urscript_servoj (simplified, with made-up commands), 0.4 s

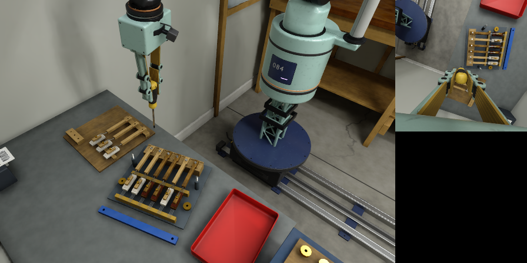R joints 9 36 103 -5 40 -109, 789 -134 269, 1 -6 -100, 97 24 0, 31. Torso joints 148. Base. Camera 1207 422 785, -53 -46 -72, -66 75 1
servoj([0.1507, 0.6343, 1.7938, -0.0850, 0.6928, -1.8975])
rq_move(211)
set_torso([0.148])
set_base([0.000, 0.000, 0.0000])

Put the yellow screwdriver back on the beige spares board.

servoj([0.2575, 0.6832, 1.6896, -0.1725, 0.7920, -1.3493])
rq_move(224)
set_base([0.000, 0.000, -0.0002])
